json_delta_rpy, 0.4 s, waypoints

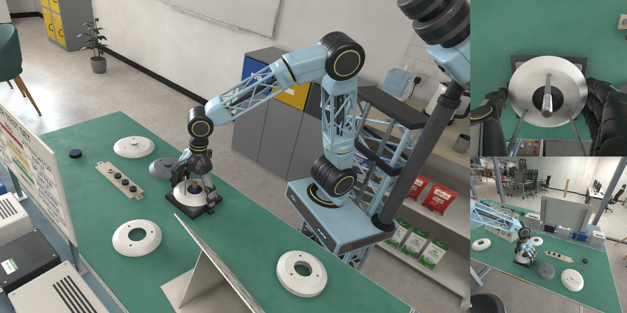R 601 -104 46, 3 2 -100, 40 -92 -1, 149, tips 0 -88 175, 30 77 179, 0 84 177, -30 78 179. Base. Camera 904 725 826, -39 -72 -57, -91 40 12

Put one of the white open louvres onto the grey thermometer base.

{"arm": {"position": {"x": 0.4, "y": 0.4, "z": -0.7}, "rotation": {"roll": -0.6, "pitch": 0.9, "yaw": 0.1}, "grip": 1.00, "thumb": {"thumb_x": 0.0, "thumb_y": -5.5, "thumb_z": -0.1}, "index": {"index_x": 0.0, "index_y": 11.9, "index_z": -1.0}, "middle": {"middle_x": 0.0, "middle_y": 6.6, "middle_z": -0.1}, "ring": {"ring_x": 0.0, "ring_y": 15.3, "ring_z": -2.1}}, "base": {"forward": 0.1, "left": 0.0, "turn_left": 0.0}}
